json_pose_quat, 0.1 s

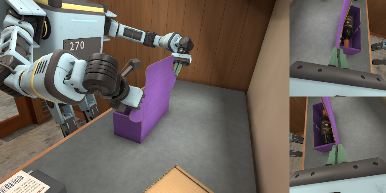R 562 -256 198, -1 72 -70, 100 -1 -2, 5. L 553 196 199, -1 -72 -69, -100 0 2, 5. Base. Camera 805 -673 450, -41 82 -41, 89 46 3
{"right": {"position": [0.562, -0.256, 0.198], "rotation": [0.280, -0.656, -0.647, -0.271], "gripper": 0.005}, "left": {"position": [0.553, 0.196, 0.199], "rotation": [0.284, 0.651, -0.649, 0.272], "gripper": 0.005}, "base": [0.000, 0.000, 0.000]}

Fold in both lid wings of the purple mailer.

{"right": {"position": [0.561, -0.256, 0.197], "rotation": [0.279, -0.656, -0.646, -0.272], "gripper": 0.000}, "left": {"rotation": [0.283, 0.652, -0.649, 0.273], "gripper": 0.000}}
